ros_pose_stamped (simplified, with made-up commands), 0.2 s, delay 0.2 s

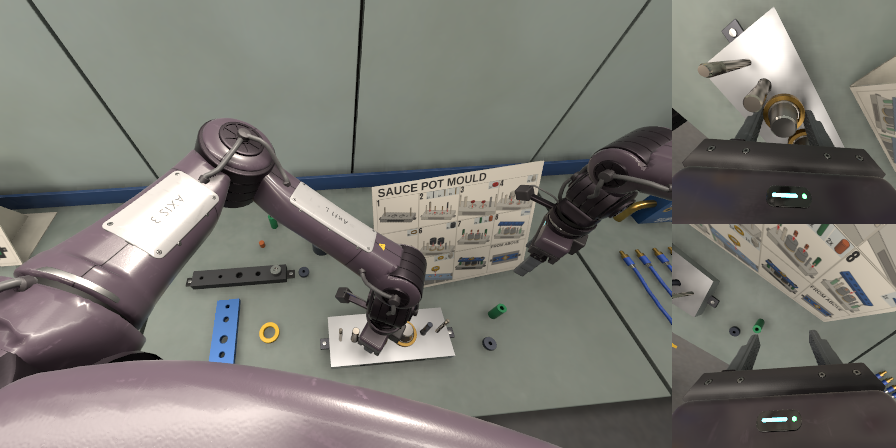R 510 -332 1032, 0 0 -100, 89 -45 0, 71. L 312 -39 905, 0 0 -100, 94 -34 0, 57. Base. Camera 128 13 1576, 57 13 -81, 21 -98 0
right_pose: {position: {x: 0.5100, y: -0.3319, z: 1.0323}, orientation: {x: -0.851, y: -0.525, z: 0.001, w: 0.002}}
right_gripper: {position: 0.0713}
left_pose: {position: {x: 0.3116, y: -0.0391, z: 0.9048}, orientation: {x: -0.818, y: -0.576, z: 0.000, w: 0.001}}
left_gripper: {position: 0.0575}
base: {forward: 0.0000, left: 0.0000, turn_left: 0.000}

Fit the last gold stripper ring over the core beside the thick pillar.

right_pose: {position: {x: 0.5101, y: -0.3320, z: 1.0322}, orientation: {x: -0.851, y: -0.524, z: 0.001, w: 0.002}}
left_pose: {position: {x: 0.3113, y: -0.0385, z: 0.9052}, orientation: {x: -0.818, y: -0.576, z: 0.000, w: 0.001}}
left_gripper: {position: 0.0785}
base: {forward: -0.0001, left: 0.0000, turn_left: 0.000}
